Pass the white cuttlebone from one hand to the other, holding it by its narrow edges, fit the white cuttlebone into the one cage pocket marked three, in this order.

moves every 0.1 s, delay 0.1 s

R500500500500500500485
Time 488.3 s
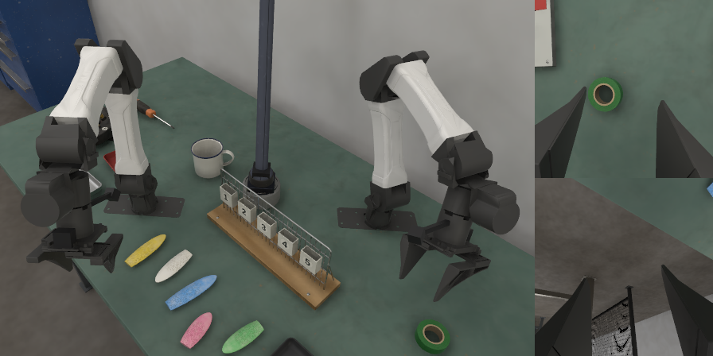C542 R418663361499592460600501498075 L571663354481587455448530580075

R506498503501502499500
R514495509503506498500
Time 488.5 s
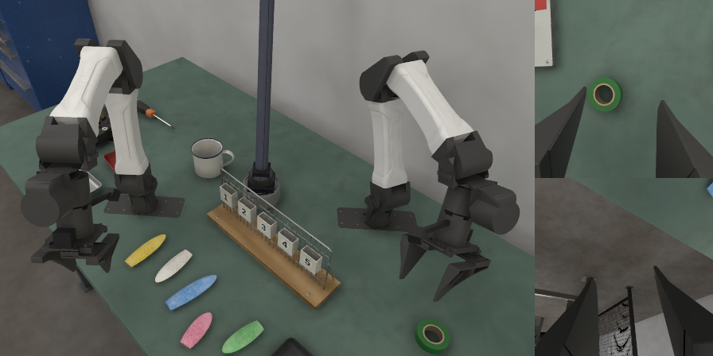C542 R418663361499592460600500499060 L571663354481587455448530580075

R527497517506511496500
R540501526510517494500
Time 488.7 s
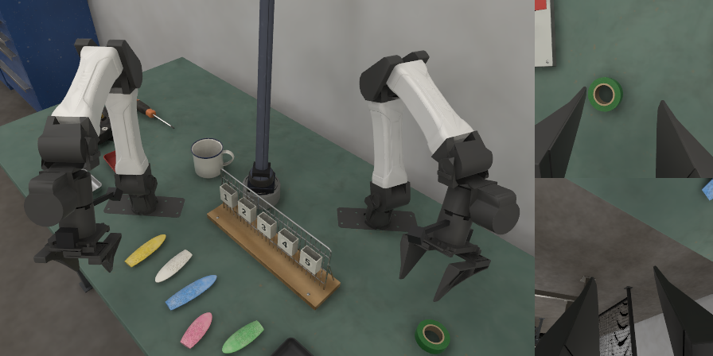C542 R421662362500592461600499498060 L571663354481587455448530580075

R546507535512522493500
R547510540514526494500
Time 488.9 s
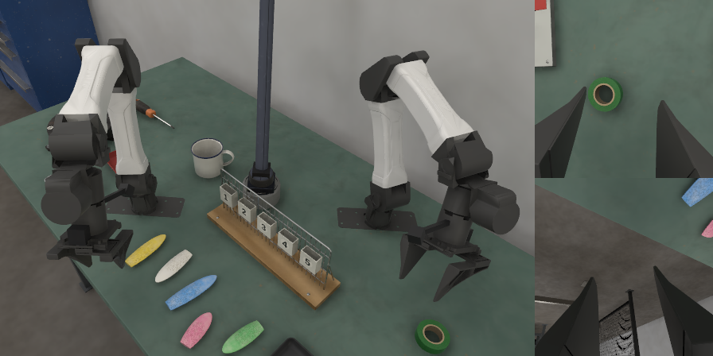C542 R428663365501594465600496492060 L571663354481587455448530580075

R545512543513528495500
R541514543513530497500
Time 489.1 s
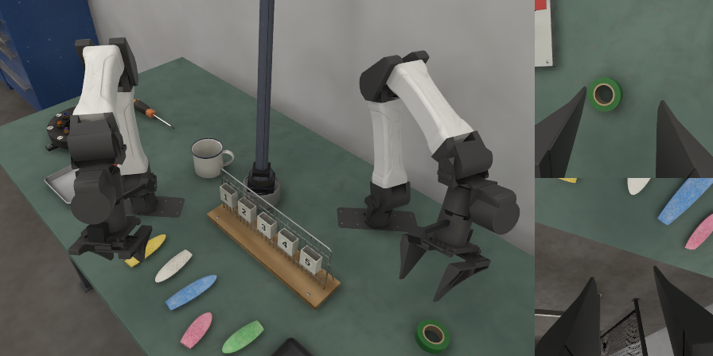C542 R436665371501596471598494483060 L571663354481587455448530580075

R538516542511532499500
R535517541510533501500
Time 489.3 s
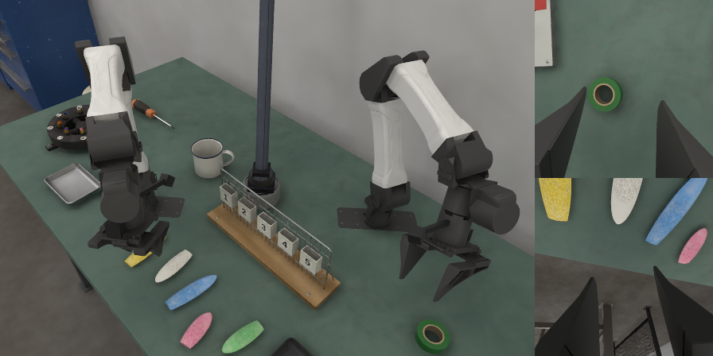C542 R442667378499597477596494472060 L571663354481587455448530580075

R531521536507532502500
R527525529503531503500
